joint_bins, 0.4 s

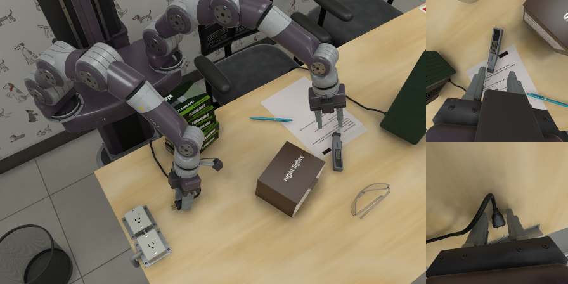R joints -29 42 16 75 -24 51 141, 516 -12 20, 15 -28 -95, 98 -8 18, 38. L joints 28 41 10 61 0 49 -68, 580 462 123, 28 15 -95, -61 -73 -30, 46. Torso joints 532. Camera 944 -144 954, -49 28 -83, 53 85 -3

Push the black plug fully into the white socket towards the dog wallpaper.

128 128 128 128 128 129 128 75 128 128 128 128 128 128 128 124 128
